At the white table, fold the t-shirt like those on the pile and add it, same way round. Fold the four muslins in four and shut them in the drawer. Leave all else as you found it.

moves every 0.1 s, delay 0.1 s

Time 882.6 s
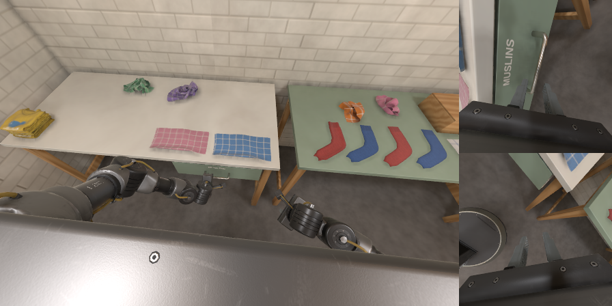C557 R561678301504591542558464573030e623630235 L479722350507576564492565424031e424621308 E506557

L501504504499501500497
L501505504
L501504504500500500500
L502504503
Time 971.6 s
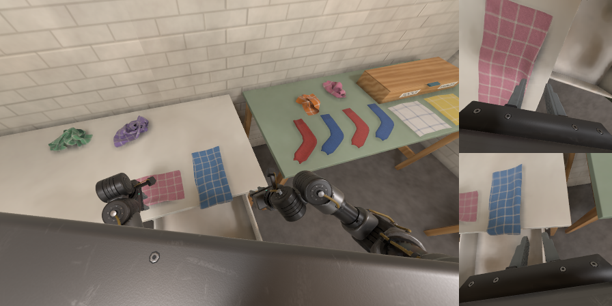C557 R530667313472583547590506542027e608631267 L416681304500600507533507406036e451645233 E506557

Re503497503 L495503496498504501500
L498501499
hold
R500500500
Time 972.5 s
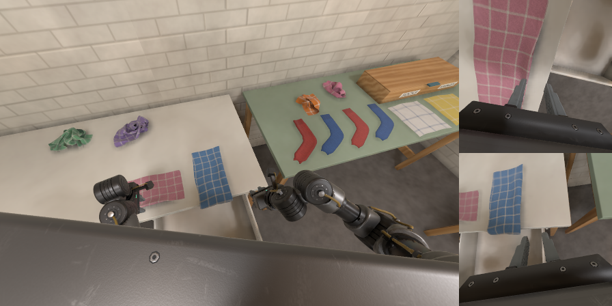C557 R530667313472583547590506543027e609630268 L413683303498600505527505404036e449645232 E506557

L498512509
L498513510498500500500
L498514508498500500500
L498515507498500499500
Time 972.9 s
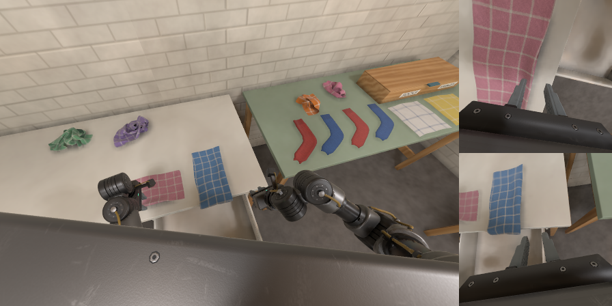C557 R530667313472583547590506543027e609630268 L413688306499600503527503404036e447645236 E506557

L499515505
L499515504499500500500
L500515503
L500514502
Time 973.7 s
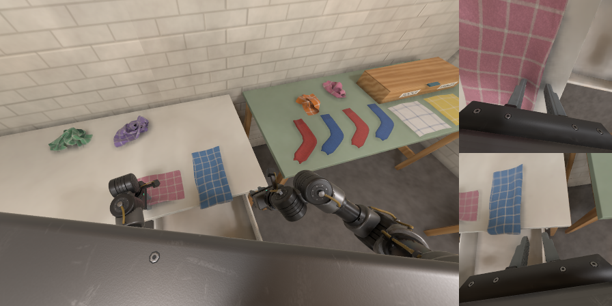C557 R530667313472583547590506543027e609630268 L412700309500600500527501404036e445646238 E506557

hold
hold
L500500500499500500494
L500500500499500500488
hold
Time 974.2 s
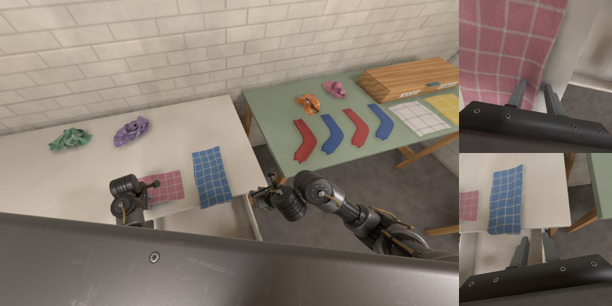C557 R530667313472583547590506543027e609630268 L412700309500600500527500404029e444646238 E506557

hold
hold
L500500500500500500494
hold
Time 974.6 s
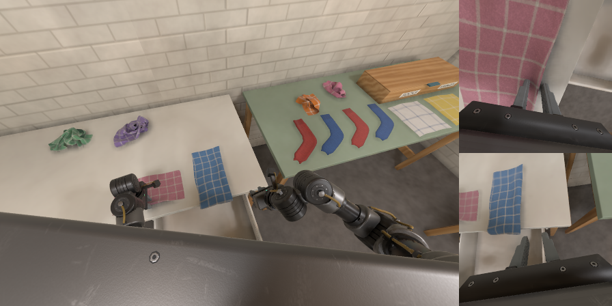C557 R530667313472583547590506543027e609630268 L412700309500600500527500404018e444646238 E506557

L500500500500500500494
hold
L500500500500501500494
L500500500500500500494
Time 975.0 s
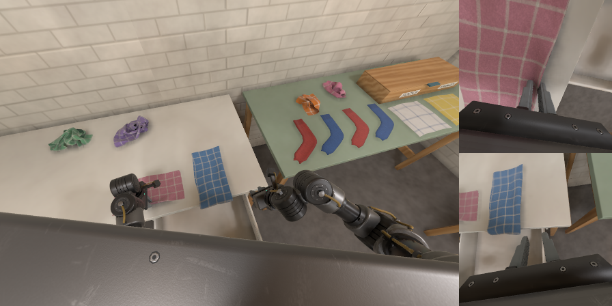C557 R530667313472583547590506543027e609630268 L412700309500600500527500404005e444646238 E506557

L500500500500500500505
hold
L500499500500500500495
hold
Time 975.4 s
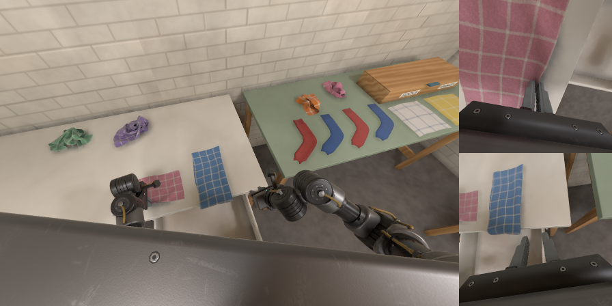C557 R530667313472583547590506543027e609630268 L412700309500600500526500404006e444646239 E506557

hold
hold
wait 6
L500500500500498500500
L501500501500496500500
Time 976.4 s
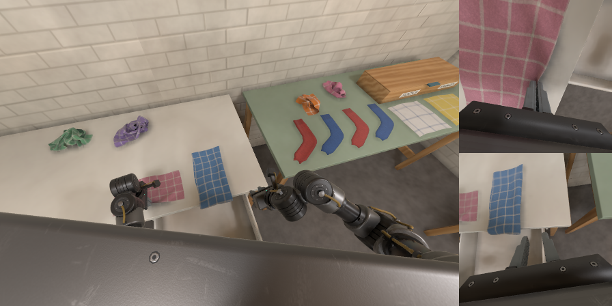C557 R530667313472583547590506543027e609630268 L412700309500600500527500404002e444646239 E506557

L501499502500494500500
L502499503500492500500
L502499503500491499500
L503499504500491500500
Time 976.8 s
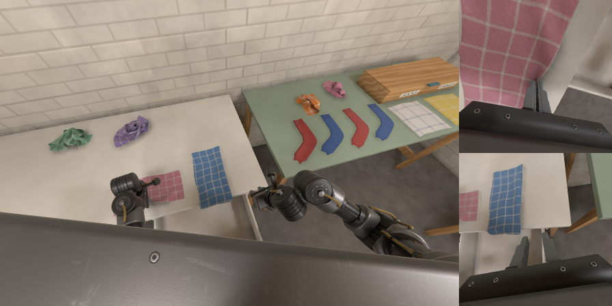C557 R530667313472583547590506543027e609630268 L413700310500600500537500407002e444646239 E506557

L503499505500490500500
L503500505500490500500
L504500505500490500500
L504500506500490500500
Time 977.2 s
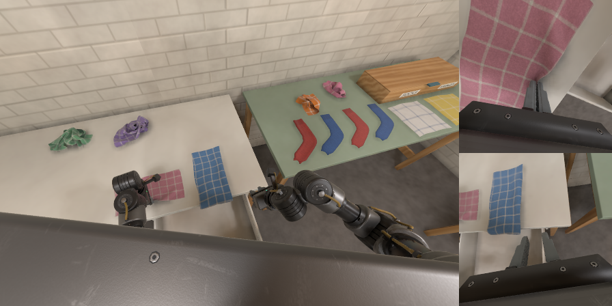C557 R530667313472583547590506543027e609630268 L414700312500600500549499413002e443646240 E506557

L504500506500490500500
L504499506501490500500
L503499505500490500500
L503500506500489500500
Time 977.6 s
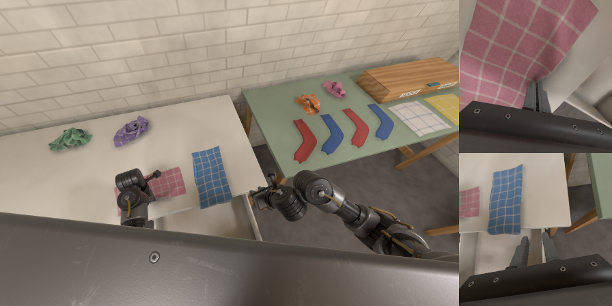C557 R530667313472583547590506543027e609630268 L416700314500600500561500421002e441646241 E506557

L504500506500490500500
L504500506500490500500
L504500506500490500500
L503500507500490500500
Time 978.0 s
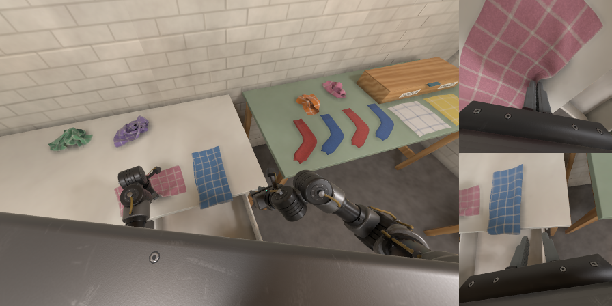C557 R530667313472583547590506543027e609630268 L417700317500600500573500432002e439646243 E506557

L504500507500490500500
L504500507500490500500
L504500507500490500500
L504500507500490500500
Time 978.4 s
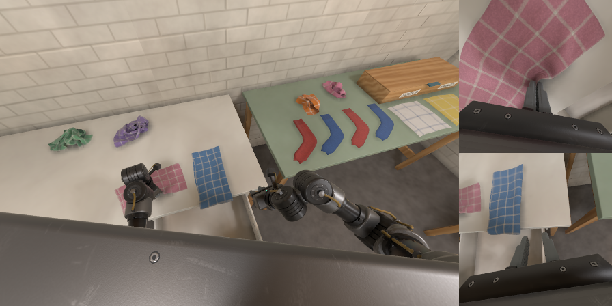C557 R530667313472583547590506543027e609630268 L419700320500600500581500442002e438646245 E506557

L504500507500490500500
L504500507500490500500
L504499507500490500500
L504499507500489500500
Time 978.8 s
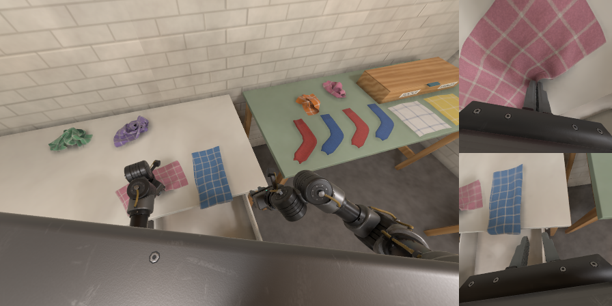C557 R530667313472583547590506543027e609630268 L421700323500600500590500456002e437646248 E506557

L505500507500490500500
L505500507500490500500
L505500507500490500500
L504500507500490500500
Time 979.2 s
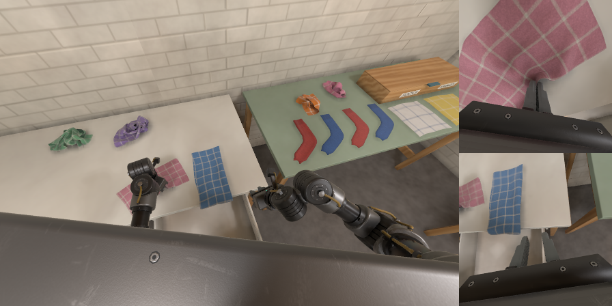C557 R530667313472583547590506543027e609630268 L423700326500600500595500470002e436646251 E506557

L505500507500490500500
L505500507500490500500
L505500507500490500500
L505500507500490500500
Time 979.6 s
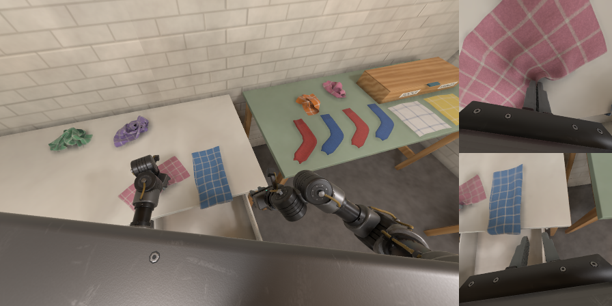C557 R530667313472583547590506543027e609630268 L425700329500600500599500484002e436646253 E506557

L506499506500490500500
L506499506500489500500
L506500506500490500500
L505500506500490500500
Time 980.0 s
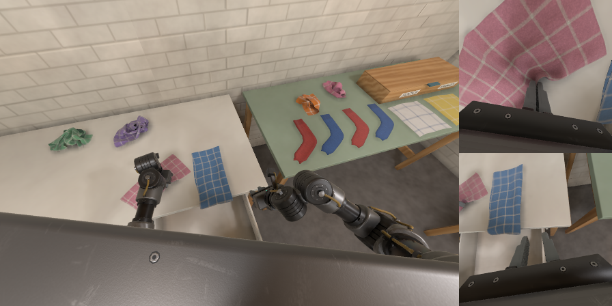C557 R530667313472583547590506543027e609630268 L427699331500600500600500497002e435645255 E506557

L506500506501490500500
L507500505501490500500
L509500504500490500500
L509500504500490500500
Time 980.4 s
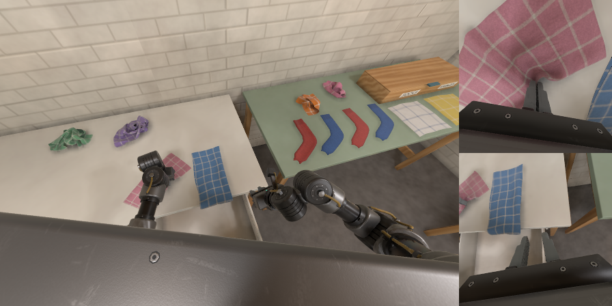C557 R530667313472583547590506543027e609630268 L430700334500600500599500513002e436645258 E506557

L510500504500491499500
L511500504500493499500
L510500503500495500500
L507499502500496500500
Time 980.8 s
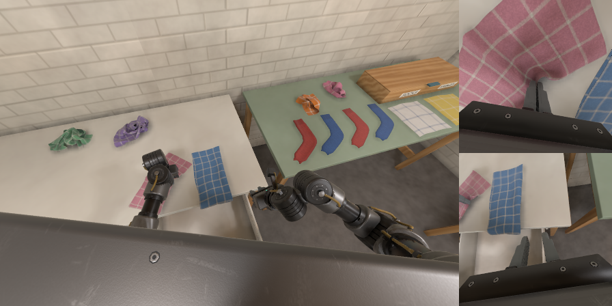C557 R530667313472583547590506543027e609630268 L434700335500600500597499523002e436645260 E506557

L504499500500497500500
L501500500
hold
L500500500
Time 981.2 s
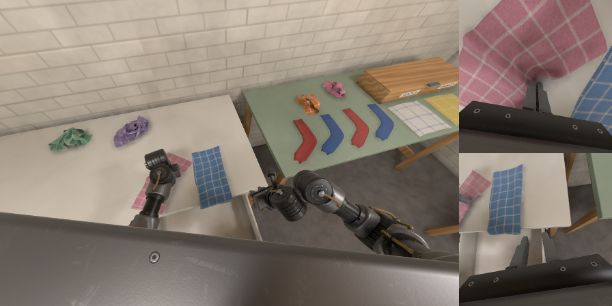C557 R530667313472583547590506543027e609630268 L435700336500600500596500526002e436645260 E506557

hold
L500500500500499500500
L500500499500498500500
L500500499500496500500
L500500499500493500500
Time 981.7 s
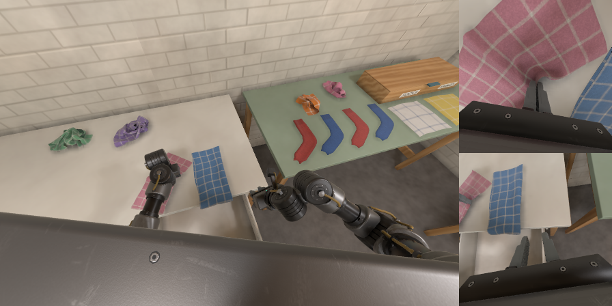C557 R530667313472583547590506543027e609630268 L435700335500600500596500529002e436645260 E506557

L501500499500492500500
L501499499499491500500
L500499499499491500500
L500500499500491500500
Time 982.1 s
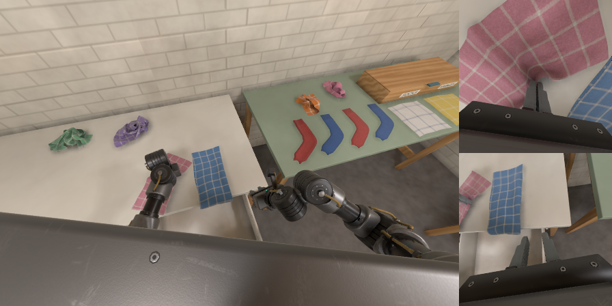C557 R530667313472583547590506543027e609630268 L435699335500600500591500541002e436645261 E506557

L501501498500491500500
L501500498500491500500
L501499498500491500500
L501500498500491500500
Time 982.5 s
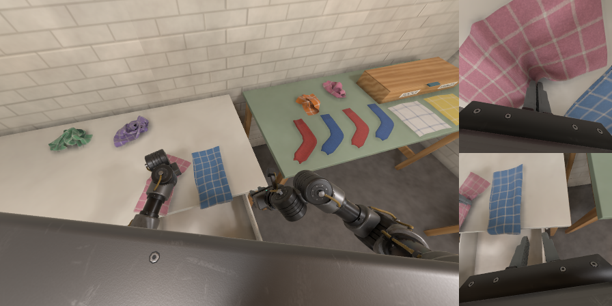C557 R530667313472583547590506543027e609630268 L436699334500600500585500552002e435645260 E506557

L501500498500490500500
L501500498500490500500
L501500498500491500500
L501500498500492500500
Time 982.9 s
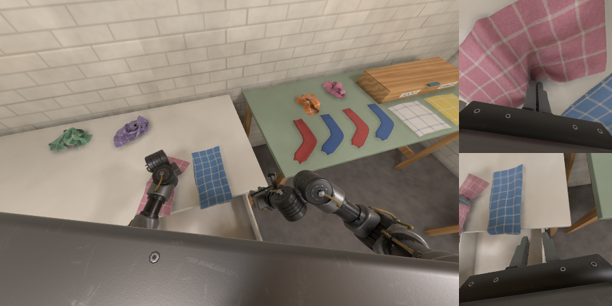C557 R530667313472583547590506543027e609630268 L436699334500600500577500563002e435645260 E506557

L501500498500493500500
L500500499500495500500
L500500499500496500500
hold
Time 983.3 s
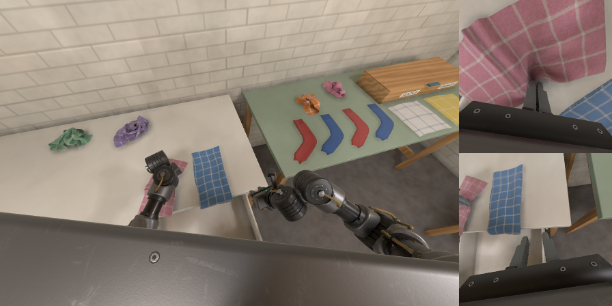C557 R530667313472583547590506543027e609630268 L436699333500600500572500569002e435645260 E506557

hold
hold
L500500500500502500500
L500500500500505500500
L501500500500507500500
